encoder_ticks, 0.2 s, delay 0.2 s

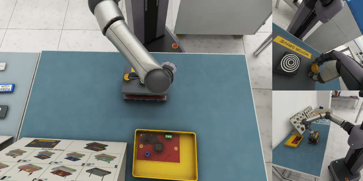R joints 120 50 48 68 -32 -97 -115, 476 -266 124, 0 0 -100, -56 83 0, 23, tips 12 21 105, 20 56 106, 5 57 106, -8 34 55. Torso joints 621. Base. Camera 711 -471 775, -34 13 -93, 47 88 -5
3410,2614,2594,2821,1683,942,735,23,12,21,105,20,56,106,5,57,106,-8,34,55,621,0,0,2048

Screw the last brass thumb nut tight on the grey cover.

3564,2797,2518,3051,1615,1260,1206,5,14,38,99,18,46,103,5,48,102,-8,34,52,622,0,0,2048
